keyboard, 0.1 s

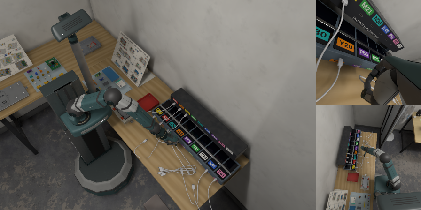R 50 1620 786, 0 99 -17, 100 0 1, 0, tips 18 39 107, 19 51 108, 7 45 63. Base. Camera 1703, -2 82 57, 100 3 0

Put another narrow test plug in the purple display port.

-
